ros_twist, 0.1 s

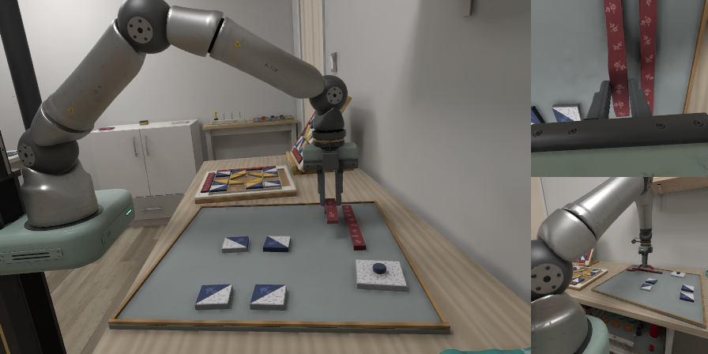R 657 -76 77, 0 0 -100, 99 -16 0, 23. Base. Camera 502 -781 337, 2 96 -27, 100 -4 -7

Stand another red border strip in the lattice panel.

twist: {linear: {x: 0.028, y: 0.178, z: 0.134}, angular: {x: 0.00, y: 0.00, z: 0.00}}
gripper: {position: 0.020}
cmd_vel: {linear: {x: 0.000, y: 0.000}, angular: {z: 0.00}}
